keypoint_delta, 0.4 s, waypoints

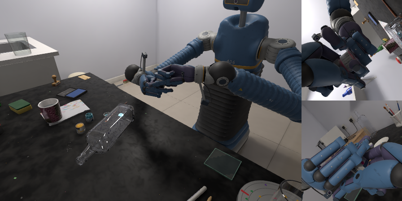R 75 273 565, 93 4 -38, -37 -3 -93, 19, tips 16 16 144, 15 67 142, 6 34 78, -9 31 70. L 4 240 526, -91 9 -41, 42 1 -91, 0, tips 16 -38 146, 16 -48 138, 6 -40 70, -9 -36 57. Camera 459, -1 50 86, 100 1 0

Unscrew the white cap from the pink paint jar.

R500501500498500496501500504t498501500i500501500m500500502r500500500 L500505490484495534490496536t501476494i503522490m500502499r500500500
